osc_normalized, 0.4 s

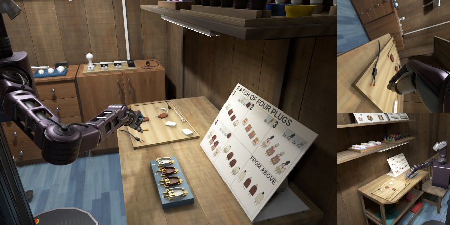R 492 -134 77, 55 4 -83, 16 98 15, 0, tips 13 34 105, 14 44 106, 6 37 59, -8 34 52, -18 33 47. Base. Camera 270 -1044 587, 33 85 -42, 93 -37 -2

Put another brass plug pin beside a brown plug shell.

[-0.036, -0.702, -0.003, -0.007, 0.006, -0.013, 1.00, 0.000, 0.000, 0.000, 0.000, 0.000, 0.000, 0.000, 0.000, 0.000, 0.000, 0.000, 0.000, 0.000, 0.000, 0.000, 0.000, 0.000, 0.000]
